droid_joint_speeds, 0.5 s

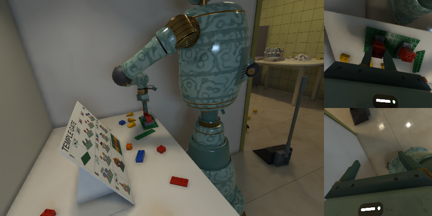R joints -44 9 0 117 134 111 113, 26 -335 732, -34 -30 -89, -62 78 -3, 110. L joints 61 28 -90 95 86 -92 -31, 405 106 832, 0 0 -100, -78 63 0, 30. Torso joints 396. Base. Camera -290 874 1240, 55 -75 -37, -83 -56 -8

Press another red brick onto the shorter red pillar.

[0.01, 0.00, 0.00, 0.00, -0.01, 0.02, -0.01, 0.00, -0.05, -0.03, 0.00, -0.09, -0.06, 0.07, -0.09, 1.00, -0.001, 0.000, 0.000, 0.000]
